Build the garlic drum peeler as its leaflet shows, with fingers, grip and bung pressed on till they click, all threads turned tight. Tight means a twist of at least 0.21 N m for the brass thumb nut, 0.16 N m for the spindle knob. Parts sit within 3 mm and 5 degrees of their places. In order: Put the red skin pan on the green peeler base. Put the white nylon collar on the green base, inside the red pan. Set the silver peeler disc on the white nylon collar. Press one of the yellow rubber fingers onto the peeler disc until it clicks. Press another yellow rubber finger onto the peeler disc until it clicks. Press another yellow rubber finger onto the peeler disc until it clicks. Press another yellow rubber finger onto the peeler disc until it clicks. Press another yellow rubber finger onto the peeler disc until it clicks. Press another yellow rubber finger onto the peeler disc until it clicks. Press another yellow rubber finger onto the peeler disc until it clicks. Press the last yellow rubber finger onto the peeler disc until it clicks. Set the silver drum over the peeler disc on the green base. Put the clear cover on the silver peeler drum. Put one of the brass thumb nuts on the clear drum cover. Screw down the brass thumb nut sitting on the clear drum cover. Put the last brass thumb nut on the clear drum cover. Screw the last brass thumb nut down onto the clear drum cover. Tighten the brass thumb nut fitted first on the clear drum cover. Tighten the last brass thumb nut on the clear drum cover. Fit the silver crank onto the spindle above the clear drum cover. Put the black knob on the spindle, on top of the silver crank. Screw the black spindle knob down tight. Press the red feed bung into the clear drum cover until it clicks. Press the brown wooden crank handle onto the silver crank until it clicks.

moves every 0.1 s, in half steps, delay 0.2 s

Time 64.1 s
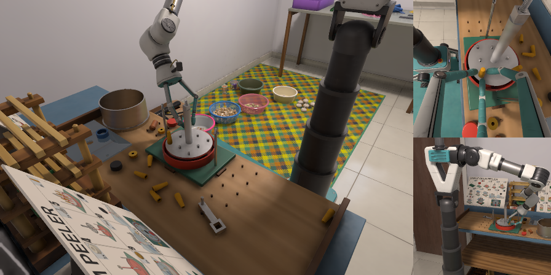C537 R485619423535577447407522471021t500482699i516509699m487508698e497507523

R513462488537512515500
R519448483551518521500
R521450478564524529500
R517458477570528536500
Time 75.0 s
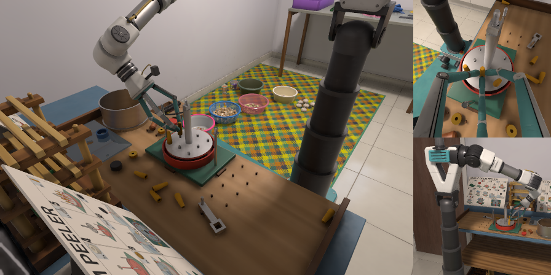C537 R477616414562575477436531430009t500488699i511507699m493504698e487521493

R501516501t500504499i495494498m500500501
Ri496495498m499501501
Rt500505499i495494498m501500500
Rt500506498i493494497m504498498
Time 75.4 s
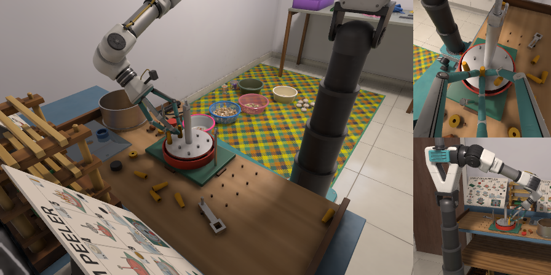C537 R477619414564573476437532430009t500488699i511507699m493503697e487523491

Rt500507497i491493496m506497497
Rt500508497i490492496m505497498
R504502499t500509497i488491495m506496498
R504496499
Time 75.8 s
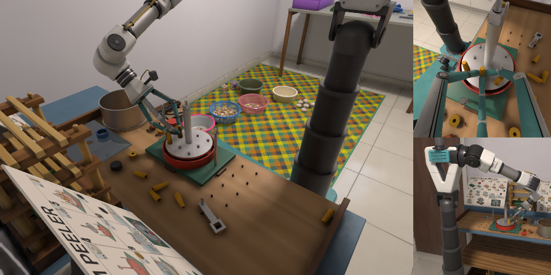C537 R477619414564573476437532429008t500488698i511506699m495503697e487523490

R504488499
R504480499i489491495
R504476499t500507498i491492496m504498499
hold
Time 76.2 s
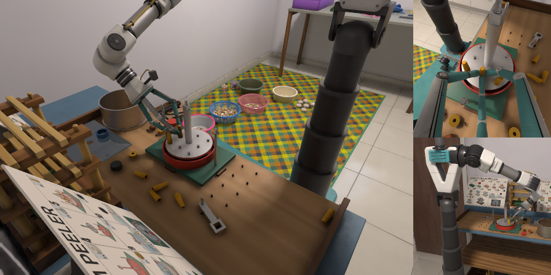C537 R477618414564573476437532430007t500489698i510507699m495503697e487523491

Rt500506498i493492497m501500500
hold
hold
hold
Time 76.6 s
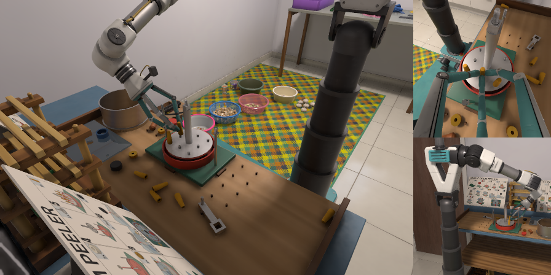C537 R477615414564573476437532430006t500489698i510507699m496502697e487522492

hold
R503498500
hold
hold
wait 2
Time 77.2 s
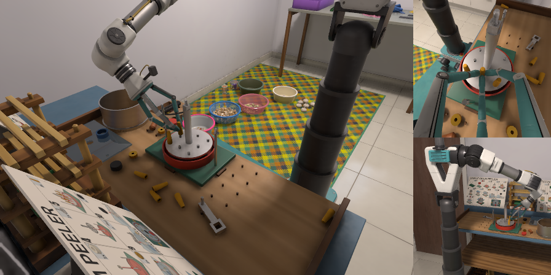C537 R477615414564573476437532430006t500489698i511507699m496502697e487522492

R503502500498500504500m499500500
R504504502497500505500
R506512500497500505500
R507518502497500505500
R506520500
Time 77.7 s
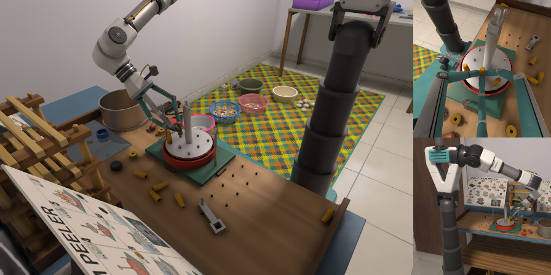C537 R477615414563574475436530429007t500489698i510507699m495503697e487521493

R503518500
R503514500i492491496m502499499
hold
hold
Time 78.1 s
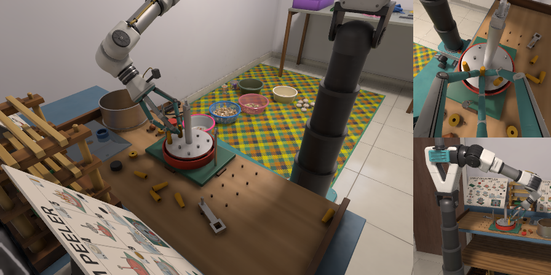C537 R477618414561575475436529429008t500489698i510507699m494503697e488522494

Rt500508497m503499499
Rt500509497i490490495m505498498
Ri489489495m506497498
R504498499
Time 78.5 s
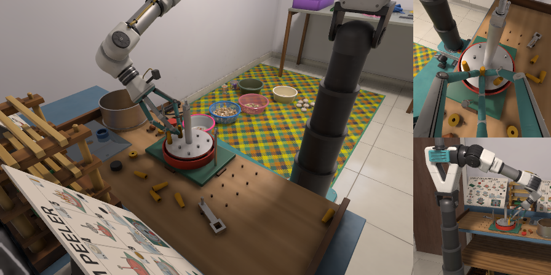C537 R477619414561575474436529429007t500489698i511507699m495503697e488522493

R506490500m505498499e494484505
R504482499
R504478499t500508498i491490496m502499500
R504480499t500506498i493492496m500501500
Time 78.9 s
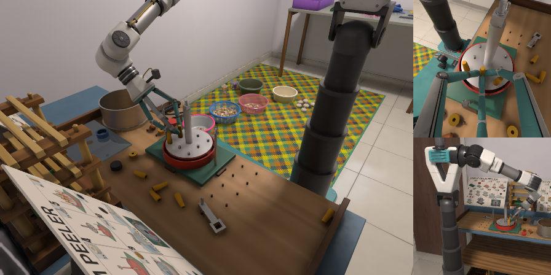C537 R477618414561575475436529429006t500489698i510506699m495502697e488522493

hold
hold
hold
hold
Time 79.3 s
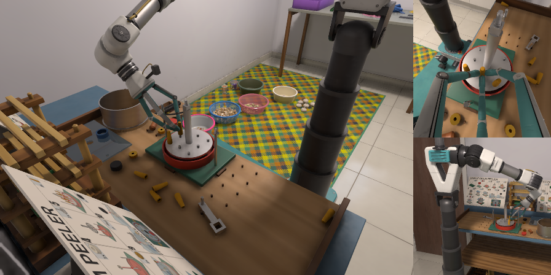C537 R477615414561575475436529429007t500489698i511507699m495503697e487519495

R503504500
R503508500500500497500
R501516501
R501522501499500496500
R501522501
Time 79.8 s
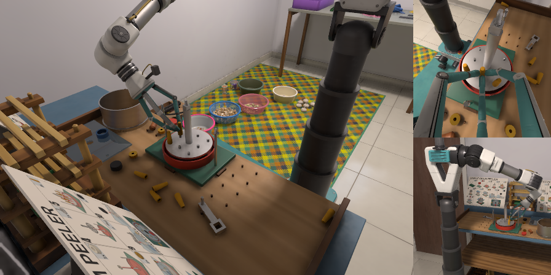C537 R477616414562574475436529429007t500489698i511507699m495503697e487520494

R504518502m500499500
Rt500505499i494493498m499499501
Rt500506499i493492497m500499500
R504504499t501508498i492491496m502498499
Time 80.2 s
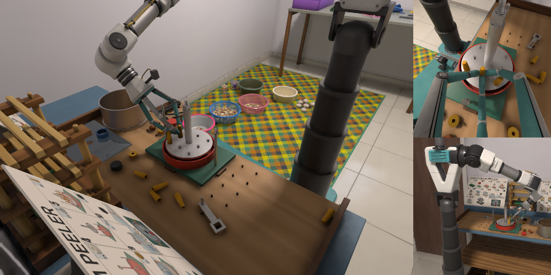C537 R477619414563573474436530429007t500488698i511507698m494503697e487522492

Rt501509497i491491495m504497498
Rt501510497i489490495m506496498
Rm505497498
R506498500t501509497
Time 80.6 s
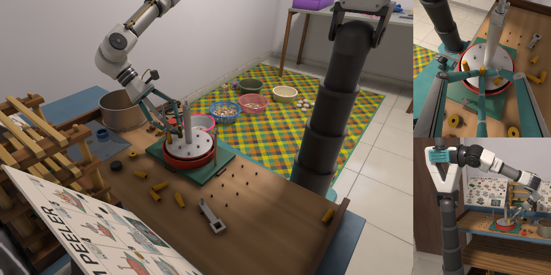C537 R477619414563573474436530429007t500488698i510506698m495502697e487522492

R506492500i490490495
R506484500
R504478499t501508497i492491496m502498499
R504478499t500507498i493492497m501499500
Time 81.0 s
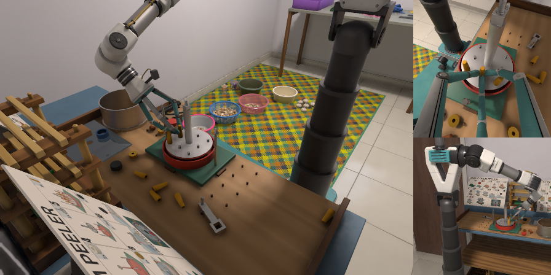C537 R477618414563573474436530429006t500489698i510506698m495502697e487522492

Ri494492497m500500501
hold
hold
hold
